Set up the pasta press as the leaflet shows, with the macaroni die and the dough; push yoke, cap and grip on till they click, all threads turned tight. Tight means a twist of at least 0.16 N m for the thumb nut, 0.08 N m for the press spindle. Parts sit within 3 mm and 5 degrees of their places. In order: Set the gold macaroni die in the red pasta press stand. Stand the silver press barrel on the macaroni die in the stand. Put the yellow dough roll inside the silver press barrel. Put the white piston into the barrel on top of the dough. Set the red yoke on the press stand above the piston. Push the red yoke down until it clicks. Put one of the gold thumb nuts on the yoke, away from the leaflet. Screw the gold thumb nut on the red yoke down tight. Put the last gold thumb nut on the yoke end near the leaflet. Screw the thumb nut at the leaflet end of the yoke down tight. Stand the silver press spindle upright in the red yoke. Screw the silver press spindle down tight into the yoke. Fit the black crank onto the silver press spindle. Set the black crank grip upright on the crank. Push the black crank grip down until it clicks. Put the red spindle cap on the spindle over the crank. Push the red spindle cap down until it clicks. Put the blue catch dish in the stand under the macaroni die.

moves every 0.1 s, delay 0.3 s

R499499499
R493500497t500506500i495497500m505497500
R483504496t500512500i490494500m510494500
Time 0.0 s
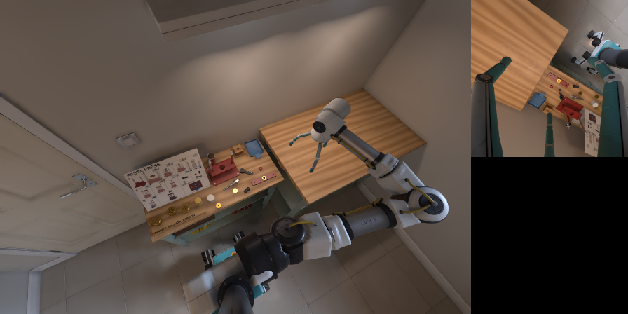C561 R587702368500600500410500457175t500404700i583548700m417548700e627637285

R466508493t500512500i490494500m510494500
R450514490t500511500i491495500m509495500
R436518487t500511500i490495500m510495500
R428521485t500511500i491495500m509495500
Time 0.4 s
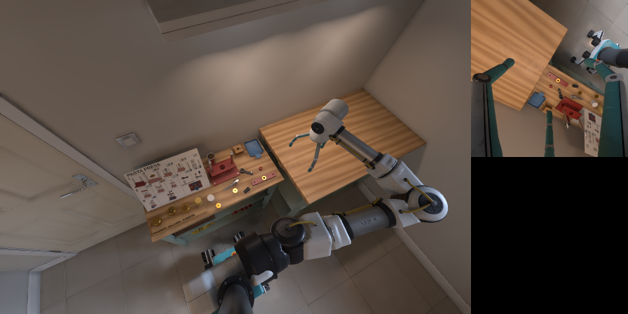C561 R583703367500600500410500457157t500415700i573542700m427542700e627638287

R424522484t500511500i491495500m509495500
R423522484t500511500i491494500m509494500
R422522484t500511500i491494500m509494500
R422522484t500511500i490494500m510494500
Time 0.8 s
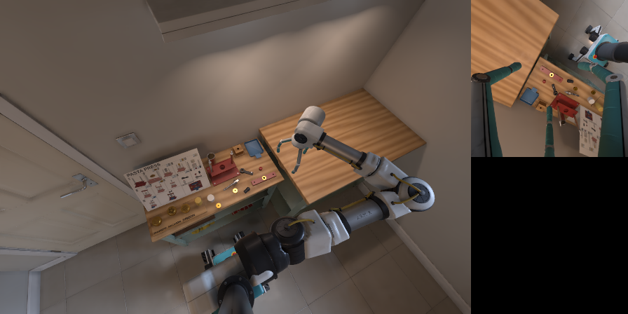C561 R562710364501600500410501457130t500430700i562536700m438536700e625642297

R422523483t500511500i490495500m510495500
R422522483t500511500i490495500m510495500e460542556
R423523482t500512500i490494500m510494500e453542554
R423523482t500505500i490494500m510494500e448543551
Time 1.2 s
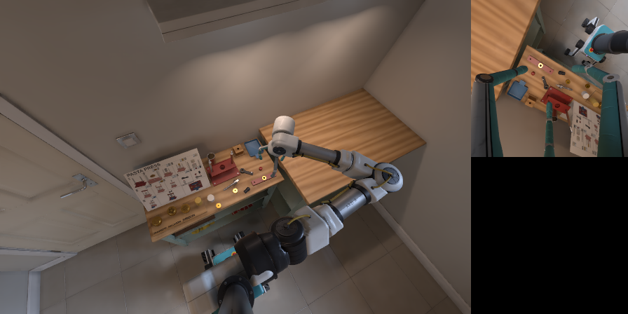C561 R537717359501600500410501457101t500444700i550529700m450529700e616655316

R424525480t500515498i481489497m519489497
R425526477t500503500i499499500m501499500
R427527475t500509499i492495499m508495499e438537535
R427528473t500496501i506504501m494504501e439529531
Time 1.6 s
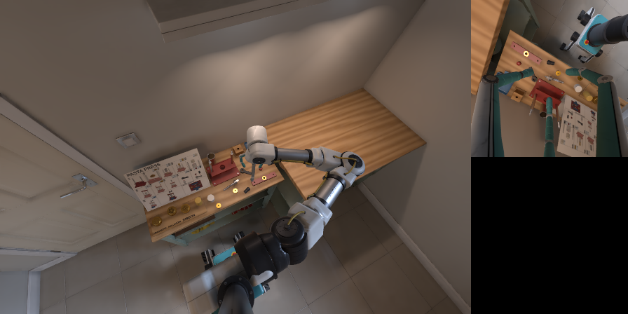C561 R513725354500600500410500457070t500457699i535520699m465520699e599670334

R428529473t500497500e437521528
R428530472e436515525
R429530472i502501500m498501500e434517520
R429530472e432521514
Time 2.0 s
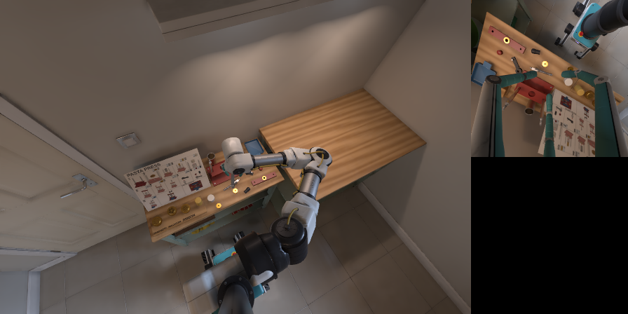C561 R489735346501600500410500457068t500459699i535520699m465520699e578681346

R429531472500501501500
R429530472
R429530472
R430530471
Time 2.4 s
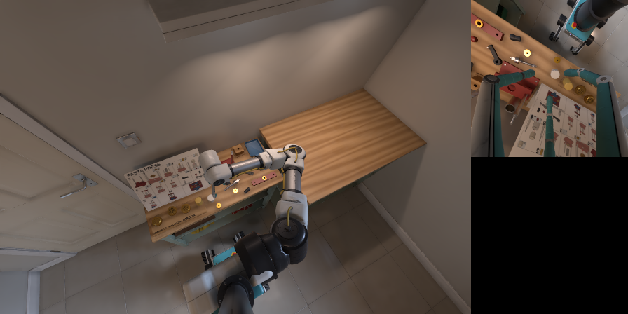C561 R467745338501600500410500457072t500458699i537521699m463521699e555688353

R430530472
R431529473
R438526476501500501500
R449522479
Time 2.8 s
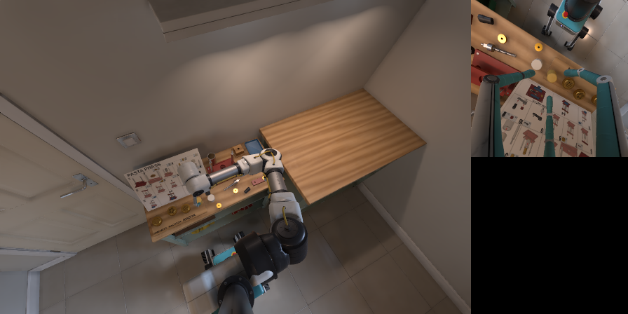C561 R444755330501600499409500457072t500458699i537521699m463521699e531696351

R463515484
R476510489
R486505494
R494502497
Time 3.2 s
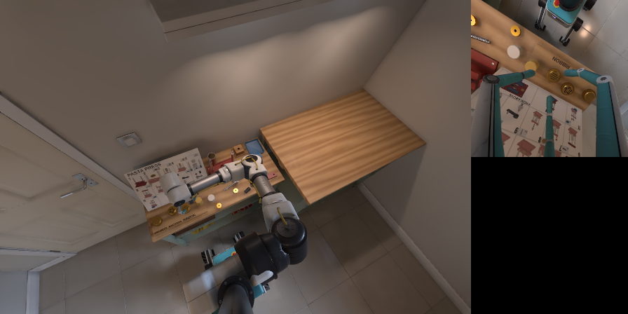C561 R427763323501600500409501457072t500458699i537521699m463521699e515700346

hold
hold
hold
hold
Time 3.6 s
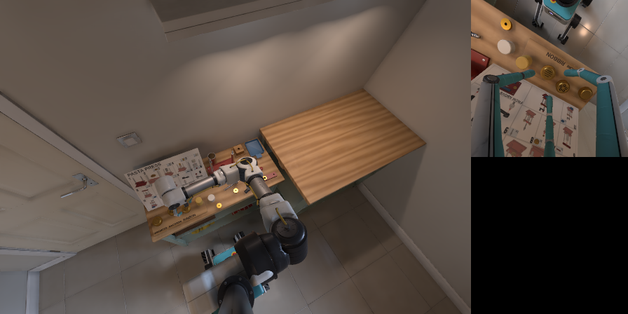C561 R424764322500600500409500457072t500458699i537521699m463521699e512700345

hold
R499498498
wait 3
R499500498
R493506498500498500500
R486514498500495500500
R474525498500490500500
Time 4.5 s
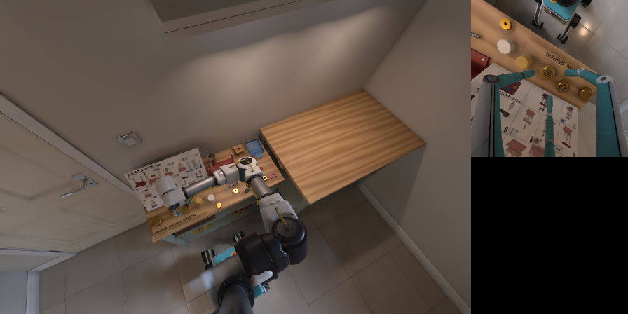C561 R423764322500600500409500457072t500458699i537521699m463521699e511700345

R464534498500486500500
R457541498501483500500
R454544498501482500500
R459540499501484500500
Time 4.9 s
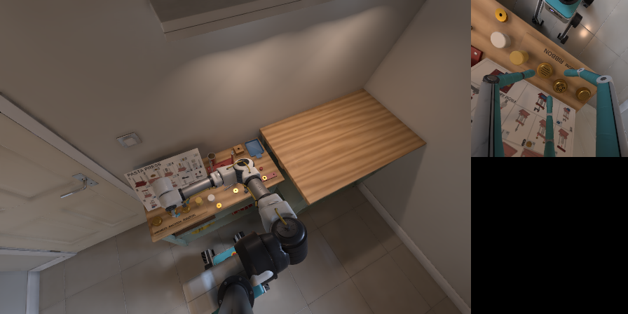C561 R416771322500600499414500450072t500458699i537521699m463521699e505701342

R467532499501488501500
R479521499501492501500
R487512499500495501500
hold
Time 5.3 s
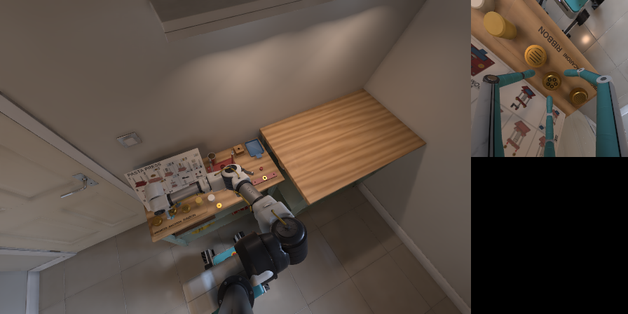C561 R404784322501600500424501435072t500458699i537521699m463521699e493703335

hold
hold
hold
R500506499
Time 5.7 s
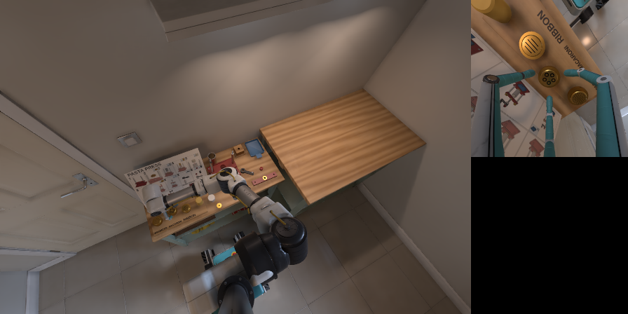C561 R400788322500600500427500432072t500458699i537521699m463521699e491703333

R501513499501500500500
R501519499
R500520499t500502500i498499500m502499500
R499515499t500508500i493496500m507496500
R499510499500500501500t500512500i490494500m510494500
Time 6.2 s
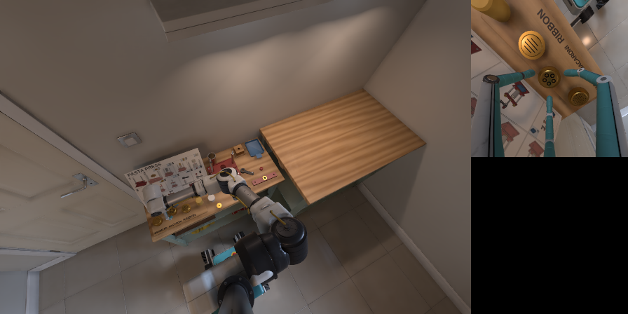C561 R401790322500600500427500432072t500458699i537521699m463521699e491705332

Rt500511500i490494500m510494500
Rt500504499i495497499m505497499
Rt500511497i486491496m514492496
Rt500519494i476486492m523486492
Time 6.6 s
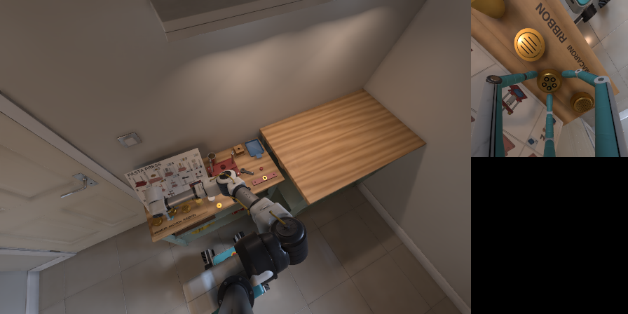C561 R400795322500600500427500432055t500466699i530517699m471517699e491706331

Rt500520495i475485492m524486492
hold
R500493499
R500483499500502500500e500491506
R503467500500504500500
R509450501500507500500
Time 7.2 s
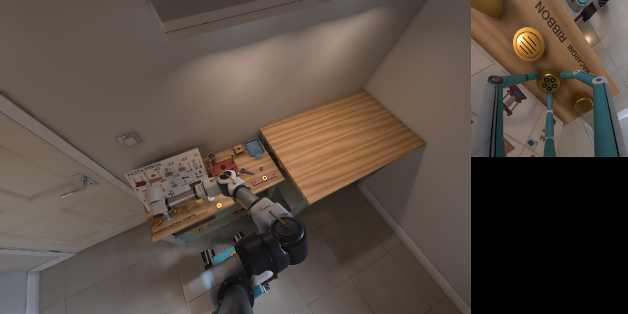C561 R400795322499600500427500432052t500468698i528517699m472516699e491706331

R524446505501510500500
R544455510500512500500
R563472514500513499500
R574486517500514499500
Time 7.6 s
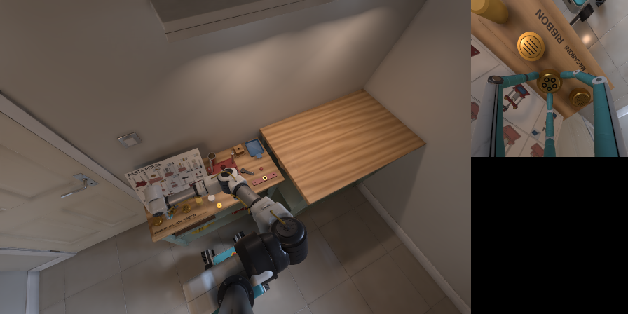C561 R402785323499600500424500436052t500468698i528517699m472517699e495703336

R578494517500513499500e575504522
R580499517500513499500e578502518
R580500518500513499500e579500513
R579501518500513499500e580498507
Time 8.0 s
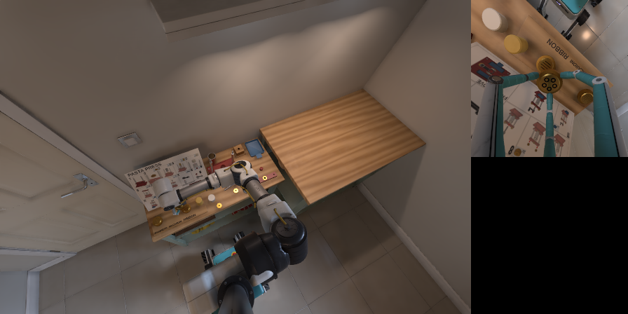C561 R422777327499600501415500447052t500468698i528517699m473517699e516703344

R579502517500513499500i476484492m523485492e581495502
R579501517500513500500e582491498
R578501520500514500500
R575500527500515499500
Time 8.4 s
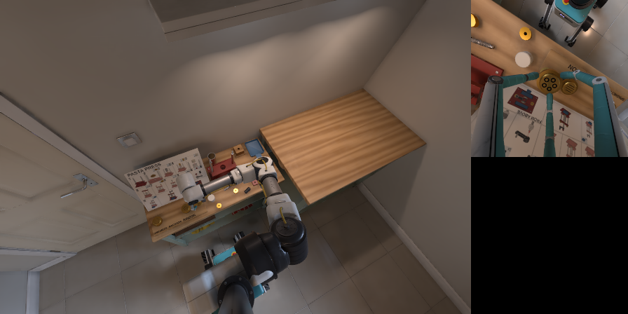C561 R447777333500600501408500460052t500468698i528517699m473517699e541703347

R563500540500515499500
R546498555500516499500
R526497567500515499500
R508495575500515499500
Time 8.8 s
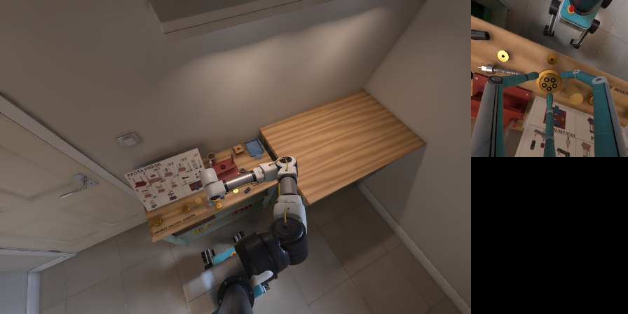C561 R472778340499600501403500475052t500468698i528516699m473516699e565699345

R497495578500514500500
R491494579500513500500e478490513
R490494572501512500500e475491513
R491494561501510500500e474492512
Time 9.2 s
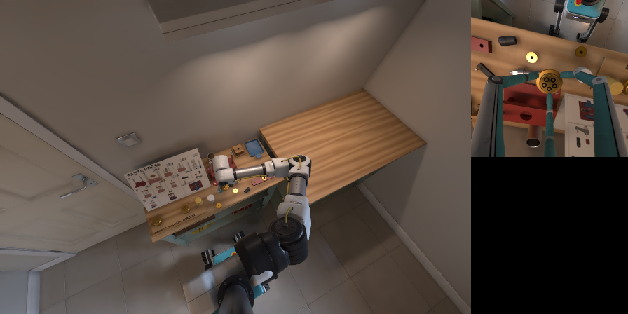C561 R480778362500600500400500492052t500468698i528516699m473516699e568694345

R493495545501508500500
R496496528
R498497514
R499497505501501500500m522484493
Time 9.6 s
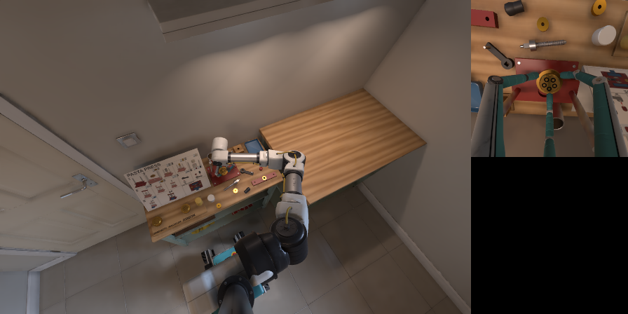C561 R478777384500600500400500505052t500468698i528516699m473516699e560692349

hold
hold
hold
hold
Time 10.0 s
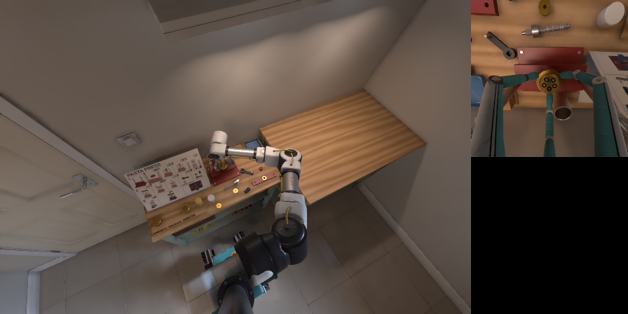C561 R477776390500600500400500508052t500468698i528516699m472516699e559691350

R499504498
R498509497
R498511497
R498508498
R499504498500500501500
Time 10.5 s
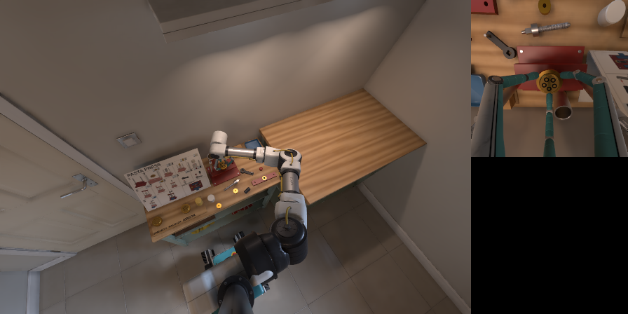C561 R477778390500600500400500508052t500468698i528516699m472516699e558692350

hold
hold
hold
R500498499t500514497i482488495m517488495
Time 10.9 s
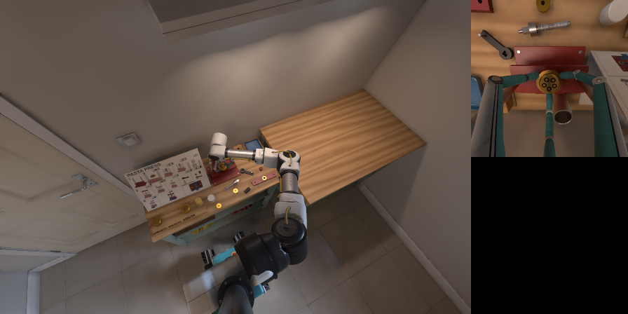C561 R476781390500600500400500508052t500468698i528516699m472516699e558693349

Rt500505499i494496499m506496499
Rt500499500i501500500m499500500
Rt500499500i501501500m499501500
Rt500499500i501501500m499501500
Rt500498500i502501500m498501500
Rt500495500i504502500m495502500
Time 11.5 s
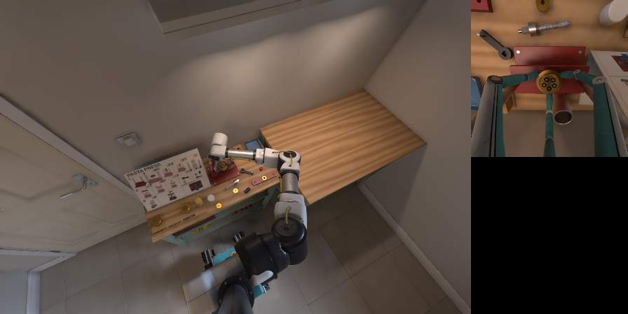C561 R476781390499600500400499508056t500466699i530517699m470517699e558693349

Rt500495500i504502500
Rt500497501m497502500
Rt500499501i502501500
R499497499
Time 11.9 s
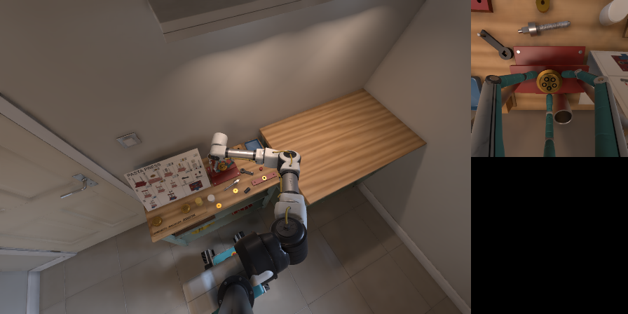C561 R476780390499600500400499508065t500461699i533519699m466519699e558693349

R499488499
R499475499
R500456499
R500440498
R499427498t500499500
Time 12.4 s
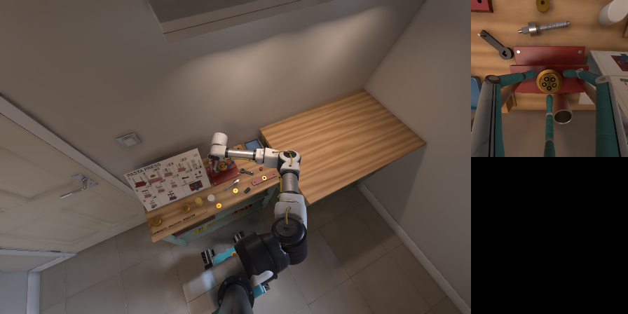C561 R476779390499600500400499508067t500460700i535520699m466520699e558692349

R498421500500498499500m499501500e503466511
R492423506501488500500
R484434514502475500500
R472463525504458500500
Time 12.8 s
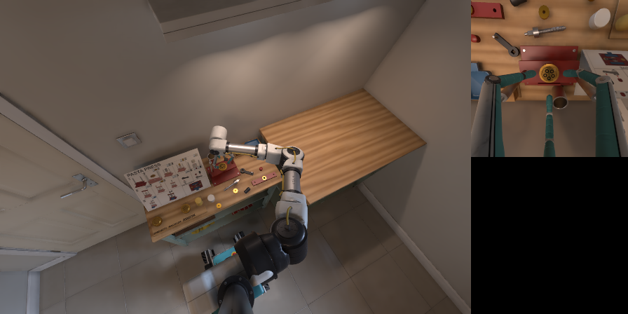C561 R476760390499600501400499508068t500460700i535520699m466520699e560684352

R463495534507445500500
R459526538508439499500
R461545538509440499500
R469560529508452499500
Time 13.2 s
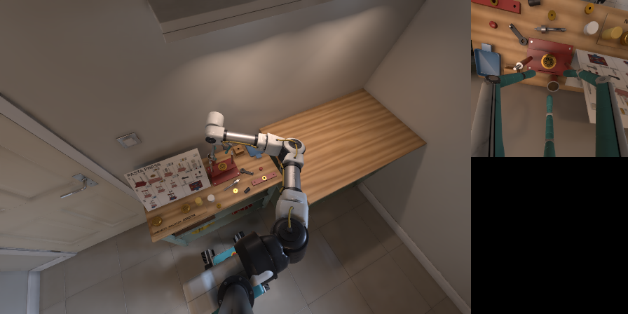C561 R470742396498600503402499478068t500459700i535520699m465520699e553677356

R478568520506466499500e473523495
R488565510504480499500e480522494
R495555504
R499537501
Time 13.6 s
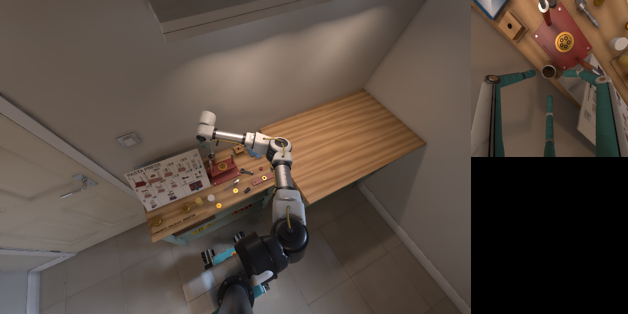C561 R459756408496600509433503426069t500459700i535520699m465521699e541682356

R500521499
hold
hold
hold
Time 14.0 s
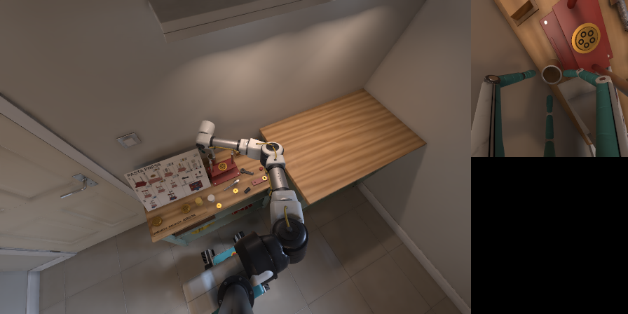C561 R457773410495599510443506418069t500459700i535520699m465521699e538687354

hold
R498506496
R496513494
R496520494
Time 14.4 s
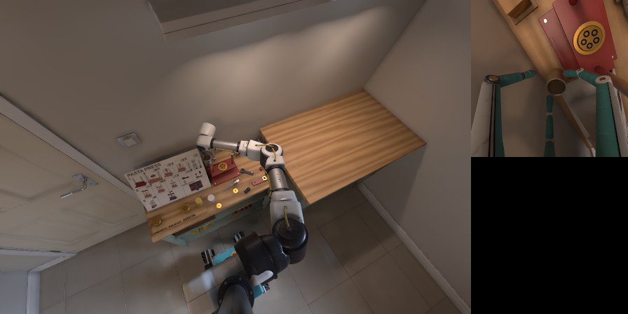C561 R457775410495599511443506418069t500459700i535520699m465521699e538687354

R497522496501501501500t500503500i498499500m502499500
R498517497t500508500i493496500m507496500
R499511498t500512500i490494500m509494501
R499505499500500500500t500511500i490494500m508494501
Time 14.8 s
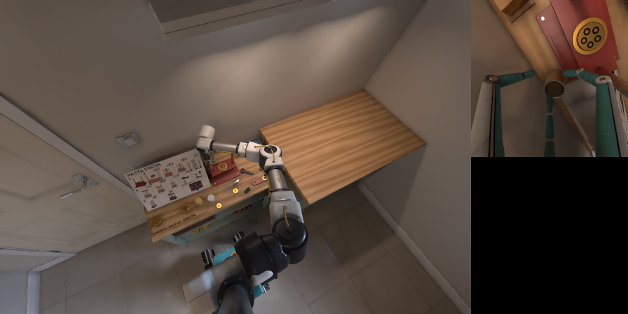C561 R456780409495599511443506418067t500460700i535520699m467520699e537690353

R499501499t500506499i493496499m506496499
Rt500513496i484491495m516490495
Rt500520494i476486492m524486491
Rt500497502i503502502m496502502
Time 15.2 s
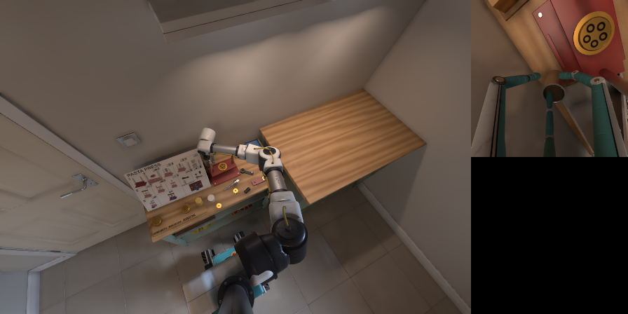C561 R456783409494599511442506419041t500473699i523514699m477513699e536692353

Rt500489504i512508505
Ri517512505m484510505
Ri506503501m495503501
Ri500500499
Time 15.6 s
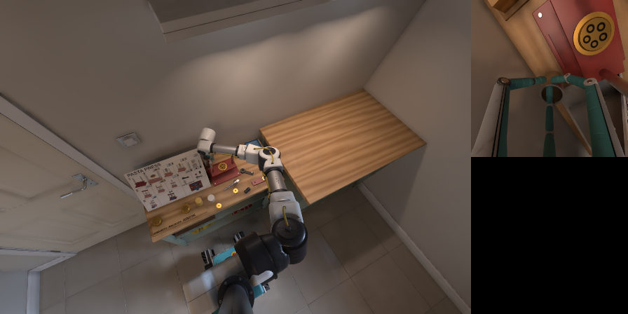C561 R456783409494599511442506419031t500477699i519511699m482510699e536692353

R500498498
Ri498499500
hold
R499498499
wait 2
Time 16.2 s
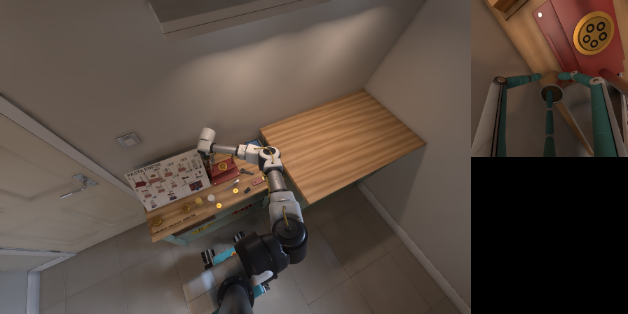C561 R456783409494599511442506419041t500474700i523513700m477514700e536692353

R500488499
R498478498t500497500i502501500m498501500
R490474497t500492500i507504500m493504500
R482478495t500487500i512507500m489506500
R481486495t500489500m490505500
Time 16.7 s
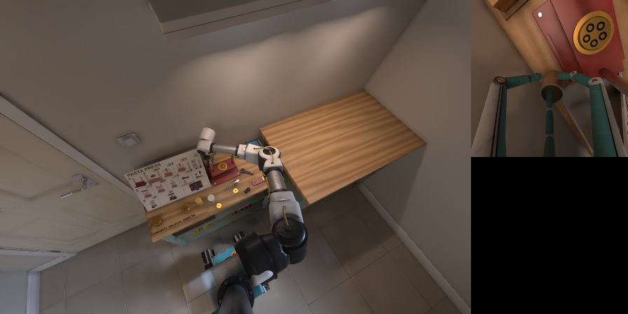C561 R456782409494599511442506419041t500474700i523513700m477514700e537691353

R486492496
R493496497
hold
hold
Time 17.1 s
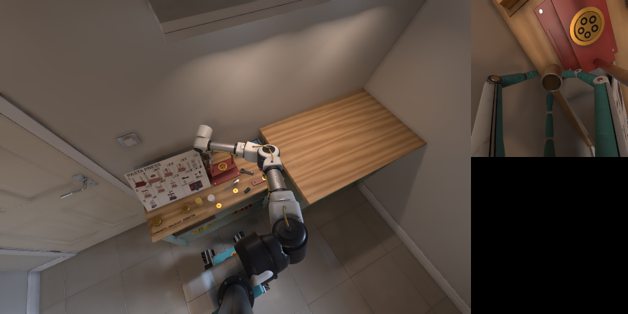C561 R451775408494599511442506419067t500460700i534520700m466519700e533689354

hold
R499506498
R498512498
R498519497500501499500
R498520498t500503500i497499500m503499500
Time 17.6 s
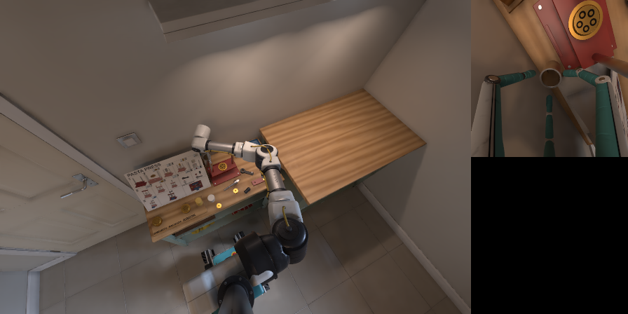C561 R450775408494599511442506419068t500459700i535520700m465520700e533689354

R499516499t500509500i492496500m508496500
R499510499t500512500i489494500m511494500
Rt500501500i499499500m501499500
R500501498t500506498i492495498m507496498
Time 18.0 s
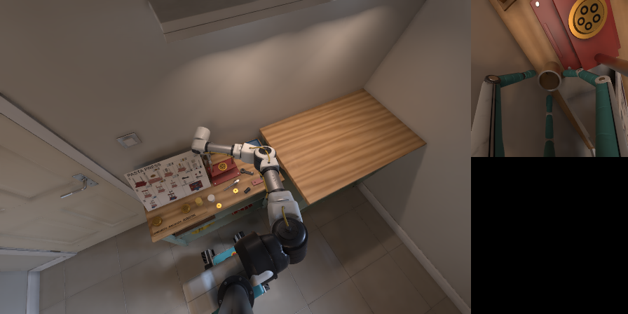C561 R450781408495599511442506419065t500461700i534520700m466519700e530692352

Rt500514496i482489494m517491495
Rt500523494i472484491m527484491
hold
hold
